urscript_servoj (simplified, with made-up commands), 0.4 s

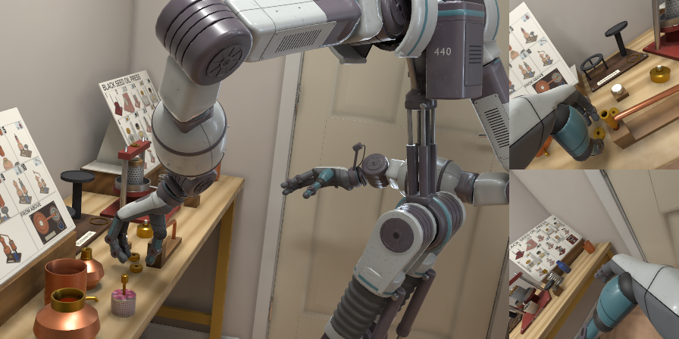R joints -27 13 4 123 56 -30 33, 390 -166 68, 37 83 -42, 87 -46 -16, 119, tips 21 -14 152, 30 130 154, 6 130 154. L joints -5 86 -41 124 0 -54 112, 359 493 35, 0 -1 -100, -86 -50 0, 38, tips 22 -29 153, 34 -88 155, 9 -87 154. Torso joints 555. Base. Camera -663 1419 634, 59 -76 -26, -77 -63 11
right: servoj([-0.4724, 0.2238, 0.0754, 2.1420, 0.9698, -0.5192, 0.5839])
right: rq_move(0)
right: set_thumb([0.021, -0.014, 0.152])
right: set_index([0.030, 0.130, 0.154])
right: set_middle([0.006, 0.130, 0.154])
left: servoj([-0.0887, 1.5085, -0.7102, 2.1660, 0.0080, -0.9387, 1.9555])
left: rq_move(174)
left: set_thumb([0.022, -0.029, 0.153])
left: set_index([0.034, -0.088, 0.155])
left: set_middle([0.009, -0.087, 0.154])
set_torso([0.555])
set_base([0.000, 0.000, 0.0000])

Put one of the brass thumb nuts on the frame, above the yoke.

right: servoj([-0.4723, 0.2245, 0.0756, 2.1417, 0.9709, -0.5189, 0.5837])
right: set_middle([0.006, 0.130, 0.155])
left: servoj([-0.0879, 1.4621, -0.7136, 2.1270, -0.0104, -0.9301, 1.9350])
left: rq_move(173)
left: set_index([0.034, -0.088, 0.154])
set_base([0.000, 0.000, 0.0001])
